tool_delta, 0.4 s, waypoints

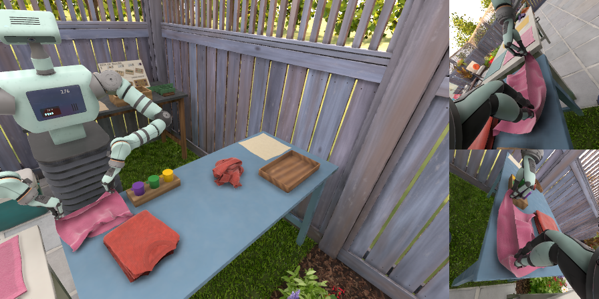R -627 712 602, 0 100 0, 99 0 12, 0, tips 13 35 106, 20 42 106, 2 40 105. L -481 712 752, 0 100 0, 31 0 95, 0, tips 13 -33 105, 20 -41 105, 5 -39 106. Base. Camera 775, 2 53 85, 100 -4 0

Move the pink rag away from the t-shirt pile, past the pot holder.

R528480527500500500500t503527489i495484492m502493496 L530517527500500500500t503476489i496513494m499508495 B500500500
